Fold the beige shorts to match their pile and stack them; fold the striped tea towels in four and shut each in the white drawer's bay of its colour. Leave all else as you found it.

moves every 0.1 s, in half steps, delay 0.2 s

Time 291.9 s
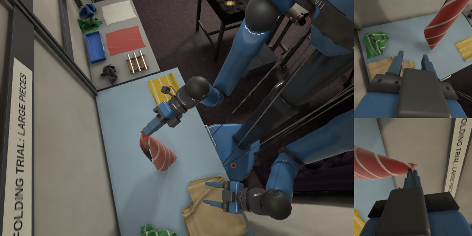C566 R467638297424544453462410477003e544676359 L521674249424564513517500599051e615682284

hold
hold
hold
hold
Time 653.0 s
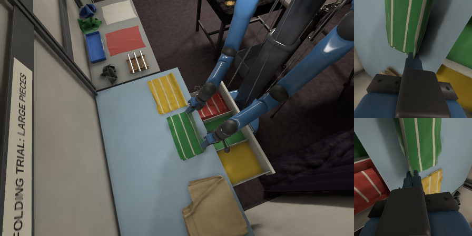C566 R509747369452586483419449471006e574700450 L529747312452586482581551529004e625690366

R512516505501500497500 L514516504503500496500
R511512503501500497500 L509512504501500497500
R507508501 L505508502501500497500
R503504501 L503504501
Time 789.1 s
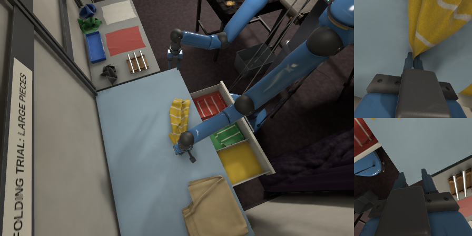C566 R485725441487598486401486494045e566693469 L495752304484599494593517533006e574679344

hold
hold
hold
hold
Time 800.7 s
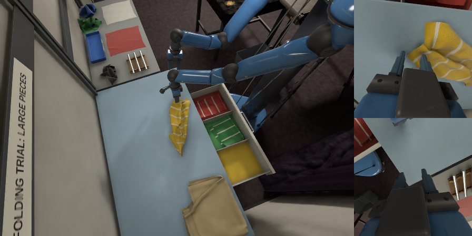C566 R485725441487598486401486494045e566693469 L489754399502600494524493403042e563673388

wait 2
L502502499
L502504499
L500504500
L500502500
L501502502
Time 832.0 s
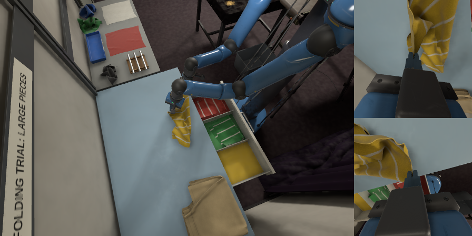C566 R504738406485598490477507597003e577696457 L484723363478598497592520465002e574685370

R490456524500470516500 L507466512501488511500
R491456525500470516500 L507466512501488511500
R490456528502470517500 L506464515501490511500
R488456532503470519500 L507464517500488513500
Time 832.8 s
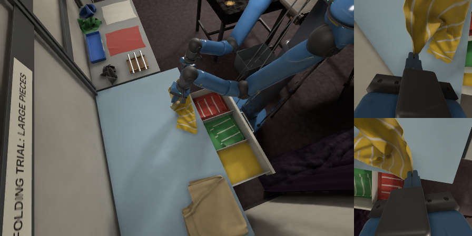C566 R499719418468592479435494576003e581699464 L487708369461592493591537481002e580690373

R490450535507474521500 L511458521501488515500
R490450535507474521500 L513458520504488516500
R490448535508474523500 L514456522504488516500
R491446534511476524500 L514454522502488517500
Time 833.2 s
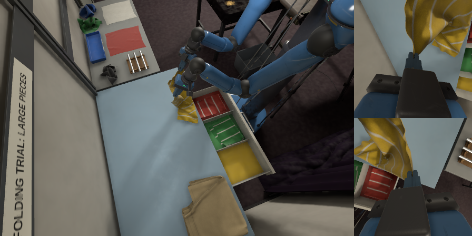C566 R496708426458587475423480560003e582700468 L489699374451587491587548490002e584692376

R493446533511478524500 L514456522502488517500
R492446532511478524500 L514454522504488516500
R492444532512478523500 L518452524505488518500
R492442532512480523500 L520452524505488518500
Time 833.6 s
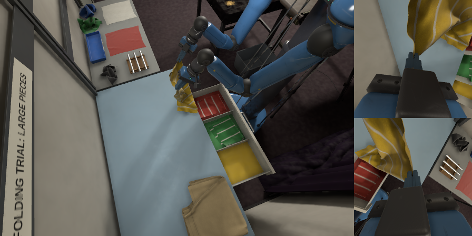C566 R494696433447580472418461543003e583700470 L492689379441580488581559499002e587693379

R494442531513480525500 L520452524507490517500
R496442530515482524500 L523452526506490515500
R495444528514484522500 L525452525504490516500
R495444528511484521500 L524454523504490516500
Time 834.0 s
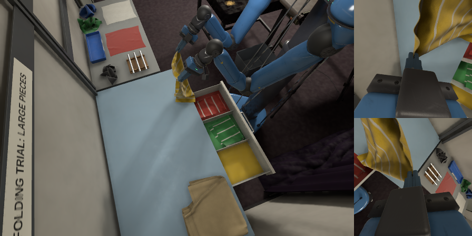C566 R493683440438572470422443525003e581700472 L497678384432572486572569509002e589694382

R495446528511484521500 L524454523506490515500
R495448525513484520500 L524456523506492515500
R496452522512486518500 L522458524505492513500
R498454522510488518500 L523460522504492512500
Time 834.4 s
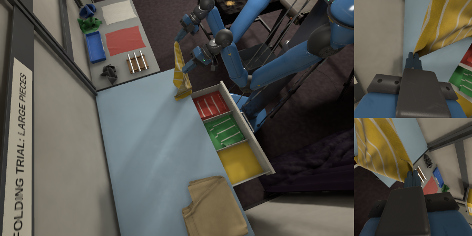C566 R492671446430564468430429510003e577699473 L502667390425564483562577517002e590695386

R497458520509490516500 L521462518504494512500
R498462517509490513500 L518468517504494512500
R499466514508490511500 L516472516503494510500
R499470514506492511500 L514476513502494508500
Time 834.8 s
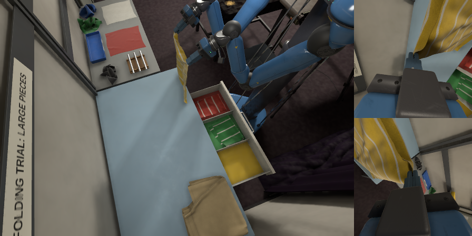C566 R491661451426558466439421498003e573697475 L507659395421558481554581522002e591694390

R499476512505494509500 L512480509501496506500
R499482507504496507500 L509482509500498504500
R500488504503496505500 L506488506
R499492503 L504494503501498502500
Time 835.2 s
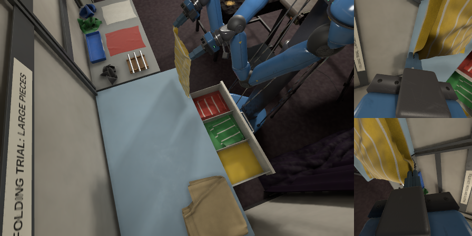C566 R490655454423554465446417491003e569696477 L510654398418553479548584525002e591694393

hold
L500498500
hold
hold
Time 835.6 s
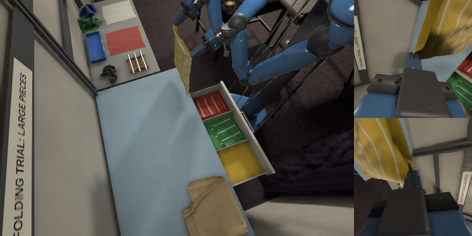C566 R490654454423553464447416490003e568695477 L510653398418553478547584526002e591693394

hold
hold
hold
hold
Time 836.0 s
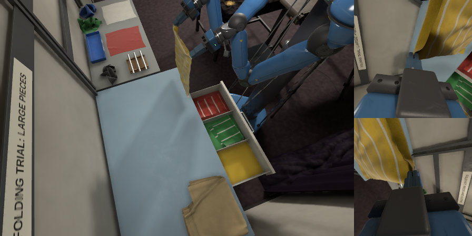C566 R490654454423553464447416490003e568695477 L510653398418553478547584526002e591693394

hold
hold
hold
hold
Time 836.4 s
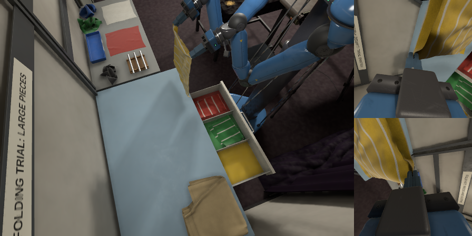C566 R490654454423553464447416490003e568695477 L510653398418553478547584526002e591693394

hold
hold
hold
hold
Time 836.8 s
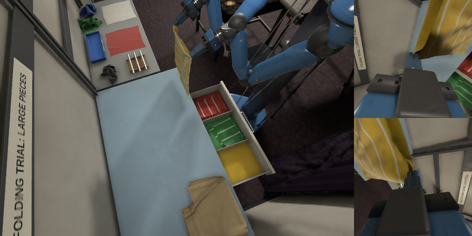C566 R490654454423553464447416490003e568695477 L510653398418553478547584526002e591693394

hold
hold
hold
hold
hold
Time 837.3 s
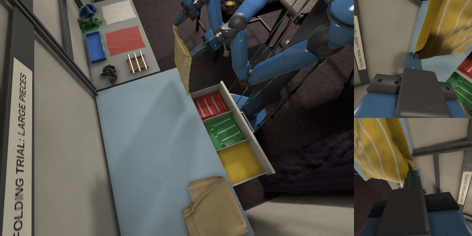C566 R490654454423553464447416490003e568695477 L510653398418553478547584526002e591693394

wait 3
R501502502
R500504500 L500502500
R499510498502500499500 L500504500501502497500
R499516498501500497500 L497506499
R495522498503500496500 L495510498503500496500
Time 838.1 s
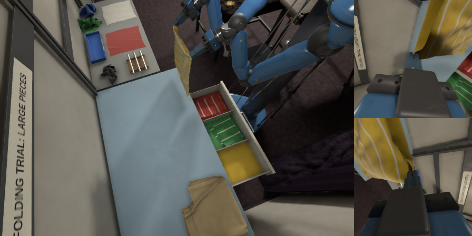C566 R490654454423553464447416490003e569696477 L510653398418553478547584526002e591693394

R492526498502498495500 L495518498502500495500
R489532497502498495500 L491524496502502495500
R486534496502500495500 L485532494502502495500
R480532493502500495500 L480532493502500495500
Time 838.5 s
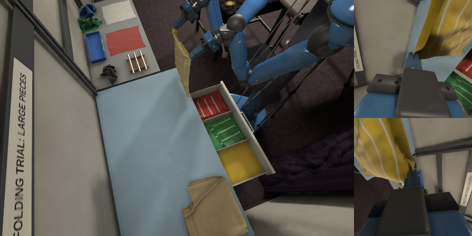C566 R489660454425556464444418488003e572697477 L509656398420556479551582526002e591694393

R474530489502500495500 L475532491503500494500
R468528488502498495500 L467530489503500494500
R464526488503498494500 L463528486503502494500
R461526487503500494500 L461526487503502494500
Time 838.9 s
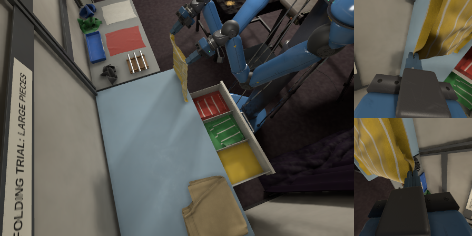C566 R485667452428559465441420487003e572697477 L505663396422560481554580528002e591694390

R463530486505500493500 L464526488502502492500
R466530487504498491500 L467530489502502492500
R467530490504496491500 L467532489502502492500
R467532490505496493500 L468532488501502490500
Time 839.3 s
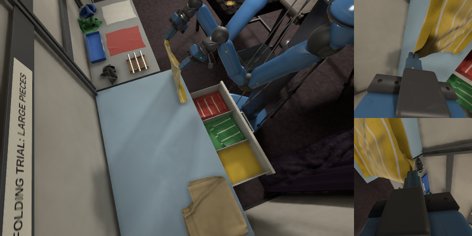C566 R476673449431564466437424484003e569696475 L496669393426564483559576528002e588693388

R469534489505498493500 L469532489501504490500
R469534489504498491500 L469532489501504490500
R469534489506496490500 L469534489501504490500
R469534489506496490500 L468536488501504490500
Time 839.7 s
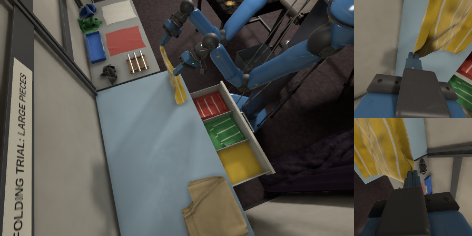C566 R469681447437570467432429480003e565693474 L489677391430570485565571528002e585692385

R468532488505496493500 L469534489501504490500
R469534489505496493500 L469532489501504490500
R469534489506496490500 L469534489501504490500
R469534489506496490500 L468534488501504490500
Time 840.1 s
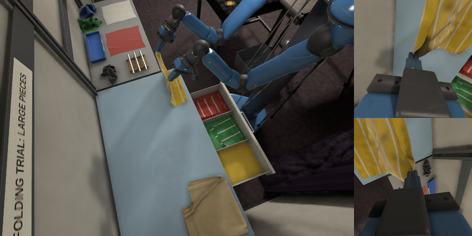C566 R461688444443575468428435475003e560690472 L482685388436576488571565527002e581690383

R469532489505496493500 L469532489501504490500
R469532489505498493500 L469532489501504490500
R469532489504498491500 L469532489501502490500
R469532489504496491500 L469532489502502492500
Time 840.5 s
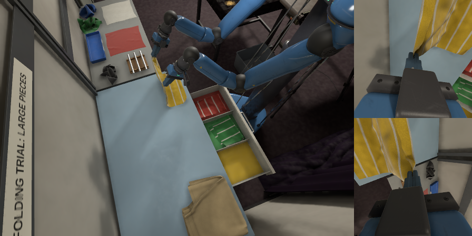C566 R454696441449581469425441470003e554686471 L475692386441581491577559526002e576687381

R469530489505496493500 L469532489502504492500
R472530490503498494500 L471530488502504492500
R474528489503498494500 L475526491502502492500
R476524490503498494500 L475524491502502492500
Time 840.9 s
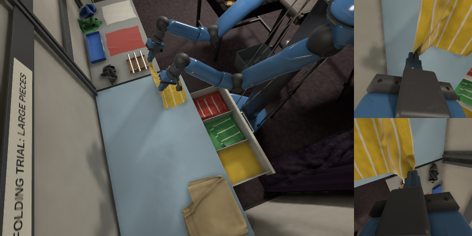C566 R446705438456585471421448466003e546679468 L467701383448585494582552524002e570681379

R478522494503498494500 L477524492502502495500
R479520495503498494500 L481520494502502495500
R484516495502498495500 L484516495502502495500
R486512496503498496500 L487514493500502496500
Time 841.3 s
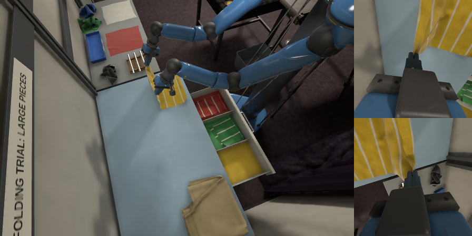C566 R442710437461588473420453464003e542675467 L462706381452588496585547524002e566678378

R489510497 L491510496501502497500
R494506497 L495506498
R496504497499500498500 L496504497
hold
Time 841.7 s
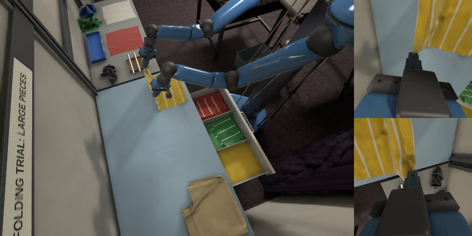C566 R438713436464589474419456462003e538670466 L458710380455589497587544523002e563674377

hold
L500498500499500498500
hold
hold
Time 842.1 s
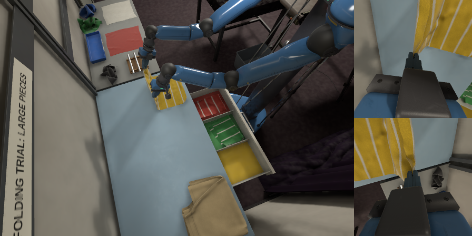C566 R438714435464590473418456462003e537669466 L458710379455589498587544523002e562674377

hold
hold
R504498503502498499500 L505500502
R509498504504498498500 L509500504499502498500
R515500506504496498500 L515500506500506496500
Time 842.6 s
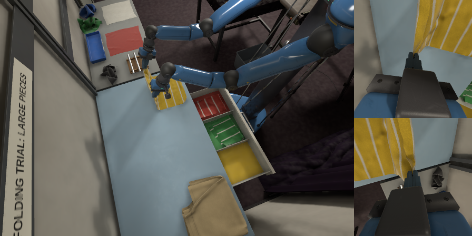C566 R438714435464590473418456462003e537669466 L458710379456590497587543523002e562674377

R520500507505494497500 L520500507499506494500
R526502511506492494500 L526502511498508492500
R529502512508490493500 L530504513497510490500
R535506515510488493500 L535508515497512490500
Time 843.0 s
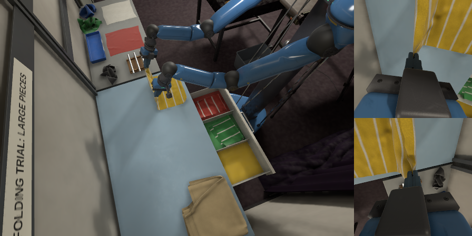C566 R441714437467591475419459457003e538671466 L461710381459591498589541519002e563675377

R538506516510486493500 L538510516497512490500
R541508517510486493500 L541512517496512488500
R541510517510486493500 L543514516497514486500
R543514516510488493500 L543516516498514488500
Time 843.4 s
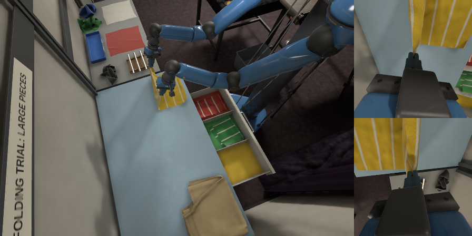C566 R449715440474594479422467447003e541674467 L469712384466594499593534510002e566678379

R542518514510488493500 L543520516497512490500
R542524514510488493500 L543526516497512490500
R542526514510488493500 L542530514496512488500
R542532514508488493500 L542534514497510490500
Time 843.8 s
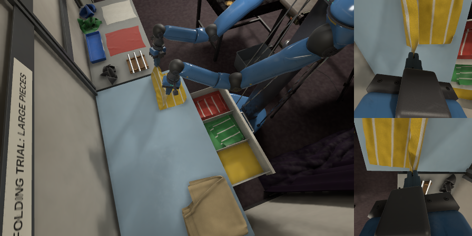C566 R458719444481597484426475438003e546679468 L478716388474597500597526500002e570681380

R540534515509488495500 L541536512497510490500
R539536513509488495500 L539538513497512490500
R536536512508488493500 L536538512499512489500
R533536511508488493500 L533540511500512491500
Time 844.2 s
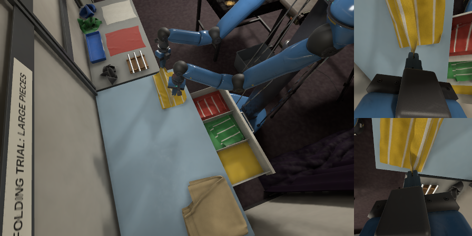C566 R467726447486598489431482430003e551684469 L487724391482598500598518491002e575685381

R531536511506488494500 L531540511500512491500
R533538510505488493500 L531542511498512492500
R531538511507488492500 L530542509497514490500
R528538510508488493500 L525542509500514491500
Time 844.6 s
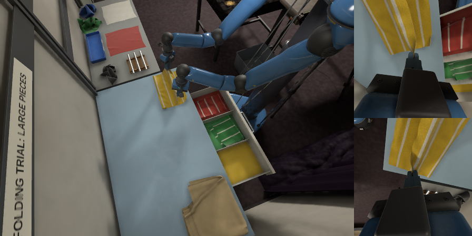C566 R474735450492599493437489423003e556688469 L495733394489599501598511482002e579688381

R523536508506488494500 L521542509501512493500
R519536506504488495500 L519540506499510494500
R516534505504490495500 L516536505499510494500
R512530505504492498500 L512532505500508496500
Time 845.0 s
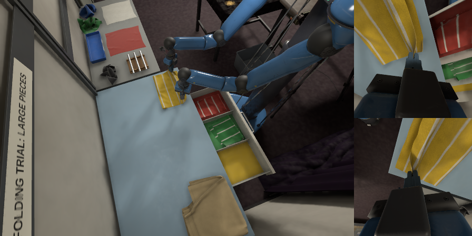C566 R480743452497600497444496417003e560690470 L500743396495600501596505472002e581690382

R509526504504492498500 L509528504500506496500
R509522504504494498500 L508522502498506496500
R508518502502496499500 L505516502499506498500
R504512500502496499500 L503512501
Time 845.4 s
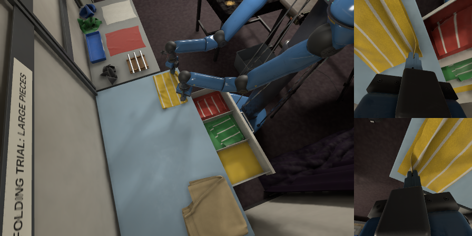C566 R483750453499600500450500414003e561691470 L503750397499600500594501466002e582690382

R503506501 L502508499
hold
hold
R500500500
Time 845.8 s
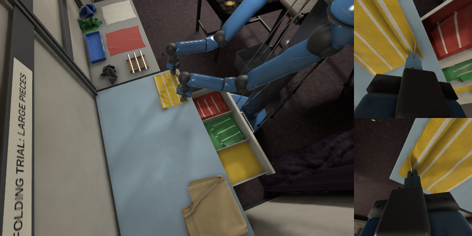C566 R484752453500600501451501413003e562691469 L503753397500600500593500464002e582690383

hold
R500498500
R497492499498500501500 L497494499
R492486498496502502500 L492486498501498502500
R485476494495506503500 L486472496500494504500
R479466491493508504500 L480462493501492506500
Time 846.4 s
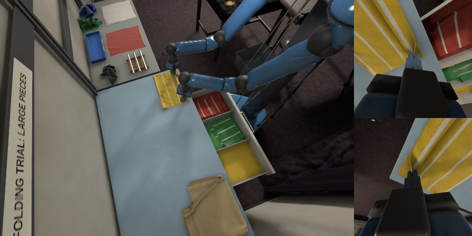C566 R483752453500600500451500413003e562691470 L503752397499600500593500464002e582690383

R471458488491510505500 L472454490502490508500
R467452489492512507500 L467450490501488511500
R464452488492514507500 L464450488501486511500
R460452485490516507500 L461450487501486511500
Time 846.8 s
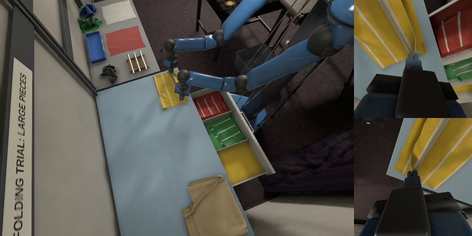C566 R479745451497600495446494416003e559690470 L498744395495600501595505470002e580689382

R457454484490518507500 L460450485502484512500
R456456485491518509500 L457450484502482512500
R456456485490518510500 L456450485502482512500
R456456485490518510500 L456452485502482512500
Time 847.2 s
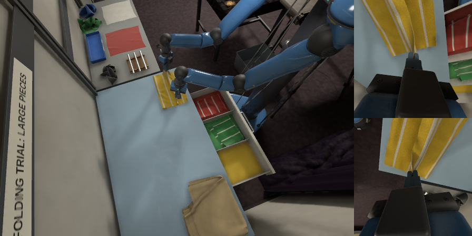C566 R470734448490599489437486424003e554686469 L490733392486599501597514481002e577687381

R456456485490518510500 L457452484503480514500
R456456485489518508500 L457452484503482514500
R455450484489518508500 L456448485502484517500
R455450484488518511500 L454446486504484516500
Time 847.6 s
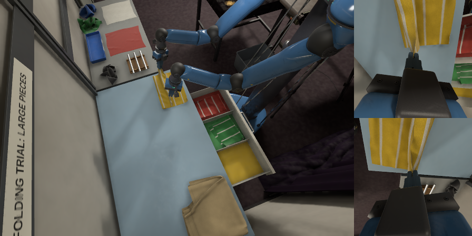C566 R460725444481597484428475435003e548681468 L480722389476597500597524496002e572683380

R455458484488516511500 L453454485503484514500
R453466485489514508500 L452464483503484514500
R452482483489512506500 L452482483504486512500
R452500483491512505500 L452498483505488509500
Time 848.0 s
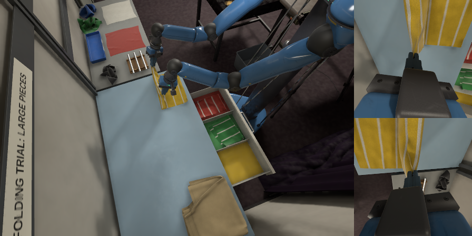C566 R450715441472594478423465447003e543676468 L470712385465594499593535508002e567679379

R457510484493510504500 L458508486505492509500
R466514487493508504500 L465512490502494508500
R475514491496506505500 L475512491501494506500
R484510495 L485508494
